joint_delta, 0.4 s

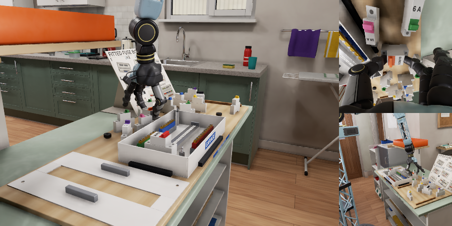R joints 34 77 1 89 -50 17 63, 588 -405 80, -7 -19 -98, 68 -73 10, 38, tips 0 -32 175, 30 104 172, 0 30 177, -30 104 172. Torso joints 960. Camera 584 564 352, -7 -96 -29, -100 7 2

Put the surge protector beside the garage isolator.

R484428493575507492498485t500522493i500495503m500467487r500495503
